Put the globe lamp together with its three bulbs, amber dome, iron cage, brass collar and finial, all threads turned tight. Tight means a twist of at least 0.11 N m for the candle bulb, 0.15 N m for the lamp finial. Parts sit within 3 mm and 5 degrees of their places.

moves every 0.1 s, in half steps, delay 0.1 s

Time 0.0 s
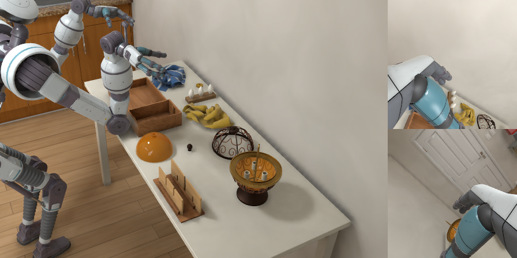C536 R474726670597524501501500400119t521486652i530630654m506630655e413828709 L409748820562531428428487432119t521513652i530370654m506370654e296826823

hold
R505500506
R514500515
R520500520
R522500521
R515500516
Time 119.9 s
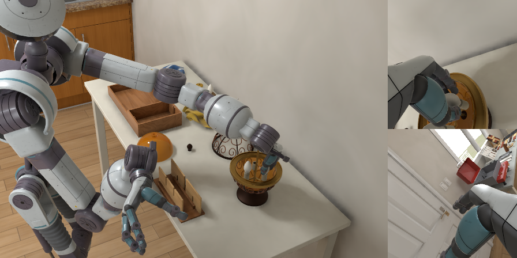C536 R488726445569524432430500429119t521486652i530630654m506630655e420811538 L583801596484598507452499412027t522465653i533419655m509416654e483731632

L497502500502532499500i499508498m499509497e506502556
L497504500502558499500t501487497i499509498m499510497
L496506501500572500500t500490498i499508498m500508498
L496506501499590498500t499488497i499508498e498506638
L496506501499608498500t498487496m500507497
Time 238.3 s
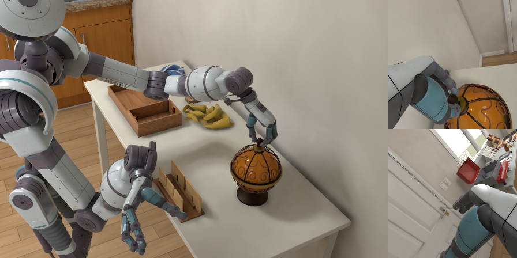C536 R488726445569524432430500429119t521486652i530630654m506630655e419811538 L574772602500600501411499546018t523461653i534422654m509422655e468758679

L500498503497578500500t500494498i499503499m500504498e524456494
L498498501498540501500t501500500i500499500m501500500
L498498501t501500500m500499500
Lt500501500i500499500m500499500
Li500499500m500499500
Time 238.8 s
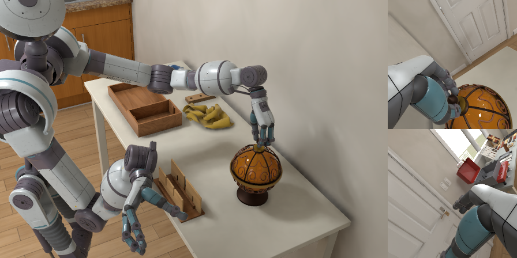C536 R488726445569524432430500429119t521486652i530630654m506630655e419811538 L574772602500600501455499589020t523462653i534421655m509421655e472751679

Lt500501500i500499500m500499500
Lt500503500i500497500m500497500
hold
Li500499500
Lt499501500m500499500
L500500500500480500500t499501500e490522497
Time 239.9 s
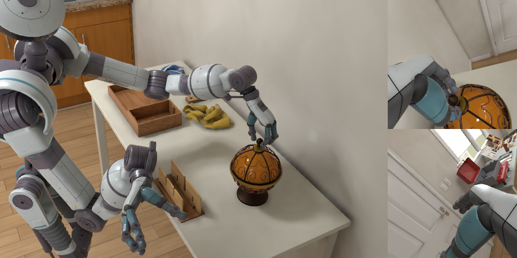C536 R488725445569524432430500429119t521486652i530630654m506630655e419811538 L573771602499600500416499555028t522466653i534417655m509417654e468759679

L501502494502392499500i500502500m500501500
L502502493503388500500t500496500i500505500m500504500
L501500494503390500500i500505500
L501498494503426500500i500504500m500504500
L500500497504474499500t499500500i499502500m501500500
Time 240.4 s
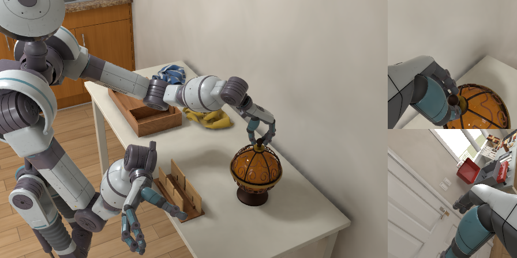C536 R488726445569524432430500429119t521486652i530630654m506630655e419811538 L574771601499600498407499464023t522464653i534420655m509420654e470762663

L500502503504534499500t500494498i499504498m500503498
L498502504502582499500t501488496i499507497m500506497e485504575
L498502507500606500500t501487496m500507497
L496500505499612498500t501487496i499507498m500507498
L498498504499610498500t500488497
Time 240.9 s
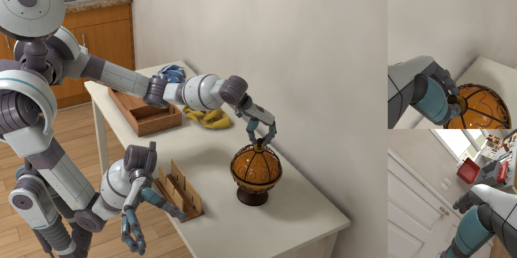C536 R488726445569524432430500429119t521486652i530630654m506630655e419811538 L574772601499600501401499487018t522461652i534423654m509421654e469762671

L500498503497604500500
L501498504497600500500
L501498504497598500500
L501498502497584500500t500493498i499505499m500504498e525454496
L501498502497548500500t500499500i500501500m500501500
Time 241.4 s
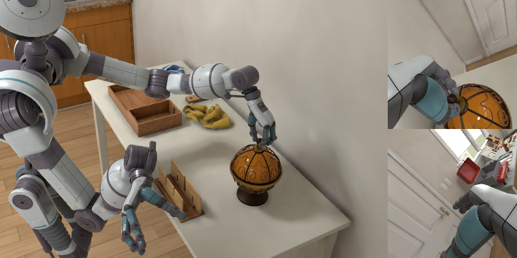C536 R488726445569524432430500429119t521486652i530630654m506630655e419811538 L573772602500600501430499572018t523460652i534423654m509421654e470756679

L501498502498516501500t500501500i500499500m500499500
hold
Lt500501500i500499500m500499500
Lt500501500m500499500
Li500499500
Lm500499499
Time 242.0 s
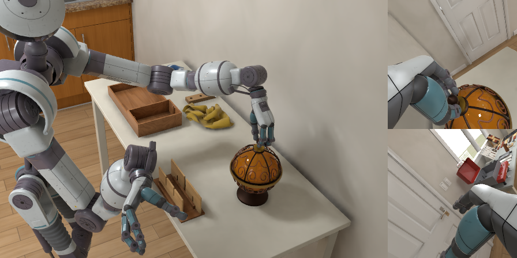C536 R488726445569524432430500429119t521486652i530630654m506630655e419811538 L574772602500600500454500589022t523463652i534420654m509419654e472751678

L500500500500486500500i500499499e492516496
L499500498500450500500e479542496
L497500500500418500500
L496500498500404500500
L499496498500402500500
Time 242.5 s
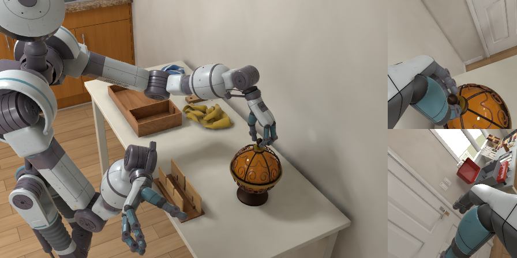C536 R488726445569524432430500429119t521486652i530630654m506630655e419811538 L573772602499600500424499564024t523463652i534419654m509418653e469758678

L500498497500398500500i500501501
L502502496500392500500t498502501i499497501m500499501
L501502494501388502500t498499501m500502501
L501500494503388500500t499498501m500503501
L501498494504418499500t500497500i500499500m500505500
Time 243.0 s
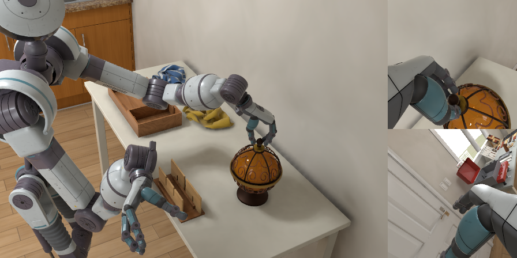C536 R488726445569524432430500429119t521486652i530630654m506630655e419811538 L573772601499600498403498477026t521463653i533416655m509418654e468763669

L500500497504462499500i500501500m500500499
L501502502503522500500t501493498i500504499m500502499
L500502503502574499500t501487496i499507498m500505497
L498502507502604499500t501485495i499507498m500507497
L499500506500612497500t501485495i499506499m500507497e485492585
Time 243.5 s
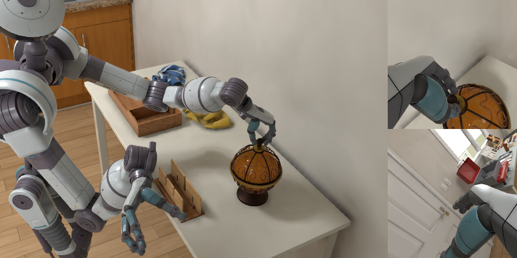C536 R488726445569524432430500429119t521486652i530630654m506630655e419811538 L574772601499600500404499473020t522461653i533420654m509420654e469763664

L501498504499610498500t500486496m499508498
L501498504497604500500t499486496
L502498503497600500500
L502498503497600500500
L502498503497590500500
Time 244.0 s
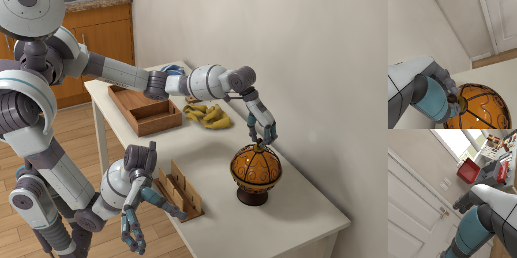C536 R488726445569524432430500429119t521486652i530630654m506630655e419811538 L573772602500600502427499569018t523459653i533421654m508420654e468759679

L503498500497556500500
L503498500498522501500
hold
hold
Lt499491497i500503499m500505498
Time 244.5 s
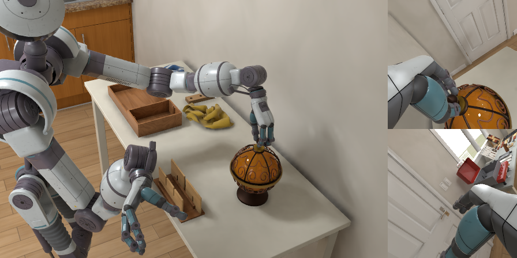C536 R488726445569524432430500429119t521486652i530630654m506630655e419811538 L573772602500600500454500589018t523459653i533421654m508420654e472753677

Lt500497499i500501499m500501499
Lt500501500i500499500m500499500
hold
Li500499500m500499500
L500500500t499500500i500499500m500499500
Lt500502500i500498500m500498500
hold
L500500500500492500500e498512497
L500500500500458500500t499503500m500501500e484532502
L499502498500424503500m501500500
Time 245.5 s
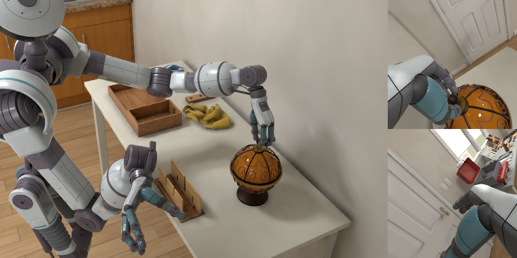C536 R488726445569524432430500429119t521486652i530630654m506630655e419811538 L574772602500600500453500588025t523463653i533418654m508417654e472754676

L499496498500404500500t499503500
L498496497500398500500
L496500495500394500500t499501500i500500501
L501502494500390500500i500498501
L502500496503388500500t499496500i500502500m500504500
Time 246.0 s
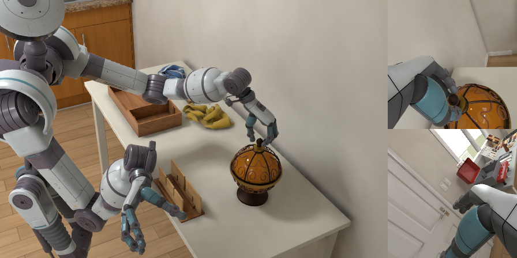C536 R487725445569524432430500429119t521486652i530630654m506630655e419811538 L573772602499600499404499528029t522467653i533417654m509417654e467763675

L501500494503388500500i500506500m500505500
L501500494504414499500t500496500m500505500
L500500497504456499500t501500500i500501500m500501500
L500502500503516500500t501495499i500501499m500503499
L498504504503570500500t501488497i499504498m499506497
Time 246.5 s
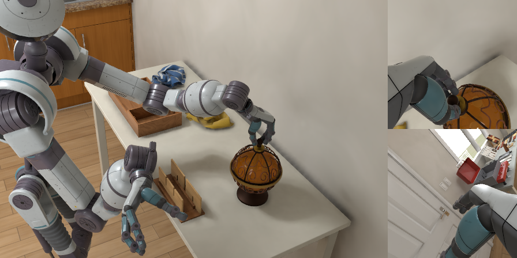C536 R488726445569524432430500429119t521486652i530630654m506630655e419811538 L574772601500600499412500452022t521463653i533421655m509420655e470763658

L496504505502602499500t501486496i499505498m499507497
L498502504499612498500t500486496i499505498m500508497e483494586
L501500504499612498500i499506498m500508497
L501500504497608500500
L501500504497604500500
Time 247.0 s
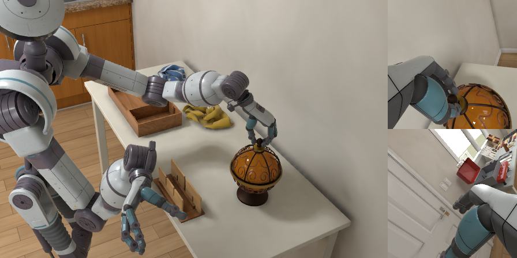C536 R487725445569524432430500429119t521486652i530630654m506630655e419811538 L573772601500600501402499521018t523460652i533422654m509421654e467762675

L502500503497600500500t498487496
L501500502497590500500t499491497i500504499m500506498
L501498502497556500500t500497500i500501500m500502500
L501498502498522501500t500501500i500499500m500499500
hold
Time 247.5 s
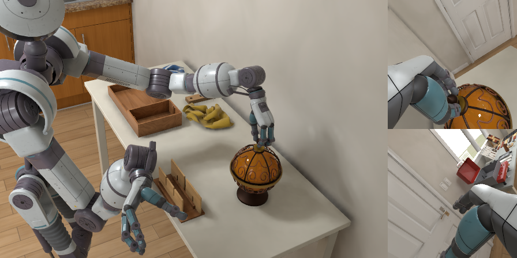C536 R488726445569524432430500429119t521486652i530630654m506630655e419811538 L574772602501600501453500588019t523461652i533421654m509421654e471754676

L500500500t500501500i500499500m500499500
Li500499500m500499500
L500500500500492500500t500501500e496512495
L500500500500458500500e483534501
L499500498500422503500
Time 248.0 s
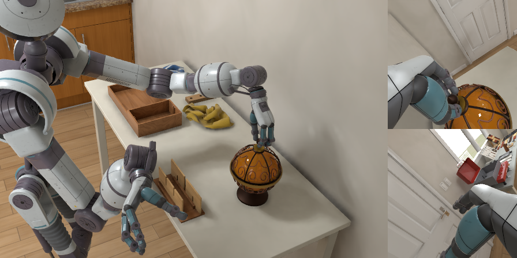C536 R488726445569524432430500429119t521486652i530630654m506630655e419811538 L574772602500600500454500589023t524463653i533419654m509419655e471754676

L497496500500404500500
L499494498500398500500
L498500497500394500500t499501500m500499500
L502500496500390500500t498502501i500498501m500501500
L502500496503388500500t498498501m500504500
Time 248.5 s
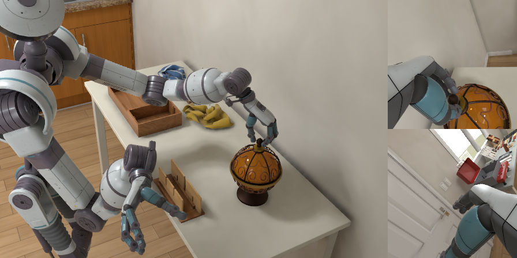C536 R487725445569524432430500429119t521486652i530630654m506630655e419811538 L573772602499600499404499527024t524463653i534418654m509418655e467763674

L502500496503388500500t499499500i500499500m500502500
L501498494504414499500t500491498i500505499m500504499
L499500496504456499500t501485496i499509498m500506498
L500502500504516499500t501483495i499510498m500509497
L500504503502570499500m500509496
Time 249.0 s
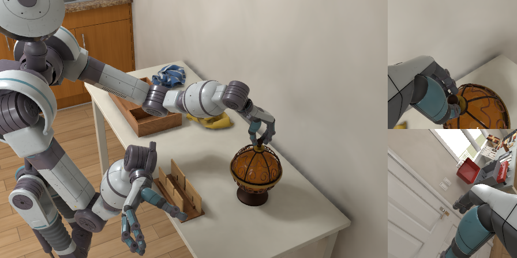C536 R488726445569524432430500429119t521486652i530630654m506630655e419811538 L574772601500600499412499452020t521461653i533421654m509420655e470764657

L499504506502602499500m500509496e482504587
L499504506500612500500
L500502503500612500500t500487496m499508497
L501502502497608500500i499506498
L501502502497604500500
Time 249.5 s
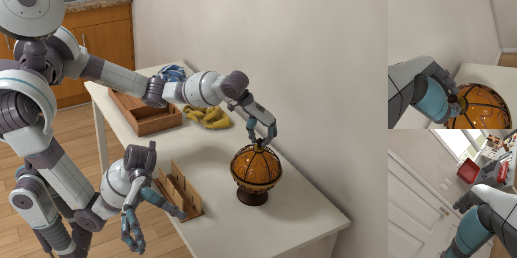C536 R488726445569524432430500429119t521486652i530630654m506630655e419811538 L573772601500600502405499530018t523460653i534421654m509421654e467763674

L501502502497602500500
L501502502497590500500t500491498i499504499m500505498
L501500502497556500500t500498500i500501500m500502500
L500500500498522501500t500501500i500499500m500499500
hold
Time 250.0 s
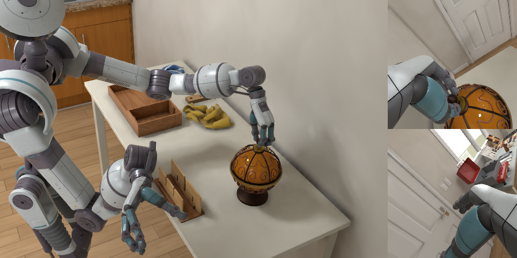C536 R488726445569524432430500429119t521486652i530630654m506630655e419811538 L574772602501600500453500588019t523460653i533421654m508421654e471755675

Lt500501500i500499500m500499500
Li500499500m500499500
Lt500502500i500498500m500498500
hold
Li500499500
Lt500502500
L500500500500490500500t499502500m501499500
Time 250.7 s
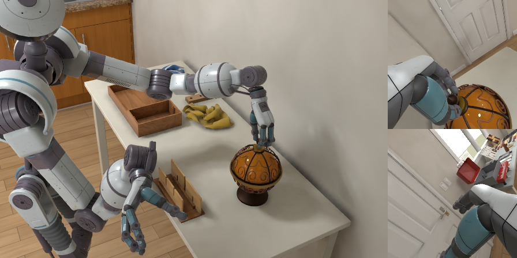C536 R488726445569524432430500429119t521486652i530630654m506630655e419811538 L574772602500600500455500589025t522464653i534418654m508418654e471755675

L500500500500458500500t499503500e483532501
L500500500501424502500
L498500497500404500500i500499500
L498496497500398500500
L499498496500394500500
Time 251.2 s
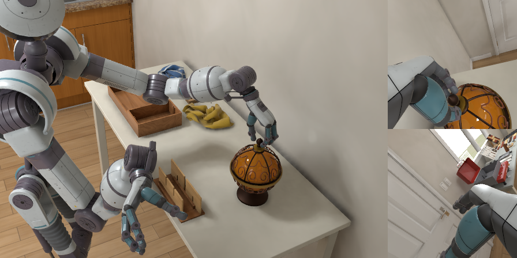C536 R488725445569524432430500429119t521486652i530630654m506630655e419811538 L573772602499600500415499553029t522467653i534418654m509417655e468761675

L502500496500390500500i500499500
L502502496502388499500t500497500i500502500m500504500
L502502496503386500500t500496500i500503500m500505500
L501500494503414500500m500505500
L501498494504458499500t500497501i500503501
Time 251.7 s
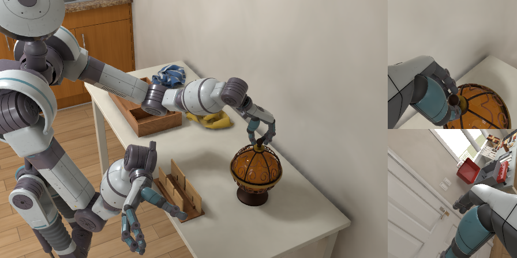C536 R488726445569524432430500429119t521486652i530630654m506630655e419811538 L574772601500600498408499461023t522464653i534419654m509421655e468766661

L498502501504516499500t500498500i500503500m500501499
L498504504503570500500t500497499i499500500m500503499
L498506507502602499500t501491497i499502498m500506497e483506586
L498502504499612498500t501487496i499505498m500508497
L500500503497612500500t500487496i499507498
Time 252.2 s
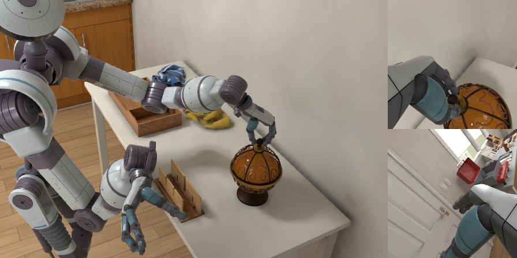C536 R488726445569524432430500429119t521486652i530630654m506630655e419811538 L573772601500600501400500501019t523461653i533420654m509422654e467766666

L500500503497608500500t499487496m499508497
L500498503497604500500
L501498502497600500500
L501498502497590500500
L500498500497556500500
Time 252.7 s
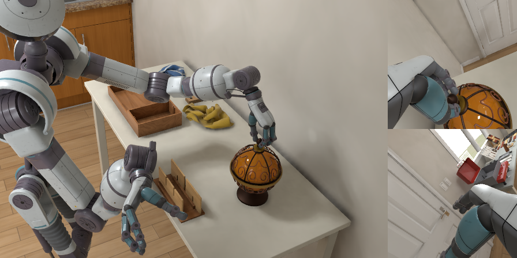C536 R488726445569524432430500429119t521486652i530630654m506630655e419811538 L574773602500600501440499580018t522460652i533421654m508422654e469759676

L500498500498522501500
hold
Lt499493498i500504499m500505499
Lt500495499i500503499m500504499
Lt500498500i500501500m500501500
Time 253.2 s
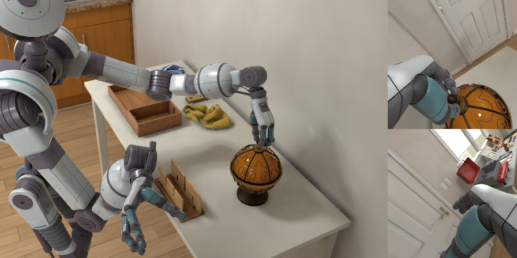C536 R488726445569524432430500429119t521486652i530630654m506630655e419811538 L574773602500600500455500589018t522460652i533421654m508422654e471755674

Lt501500500i499500500m500500499
Lt500500499i500499500m500499500
Lt500500499i500499500
Lt500501500i500499500m500499500
L500500500500492500500i500499499
L499500498500456500500t500501500m500499499e483532501
L497498500500420503500i500499500
L496498498498400501500t500501500m500499500
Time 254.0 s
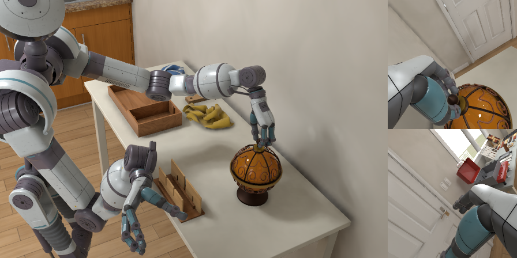C536 R488726445569524432430500429119t521486652i530630654m506630655e419811538 L574772602500600501444499583023t522463653i533419653m508420654e470757674

L499496498500396500500i500501500
L499498496502394499500i500502500
L501500494503390500500t499502501i500499501m501500501
L502500496503386500500t499498501i500498501m501503500
L502500496503388500500m501505500
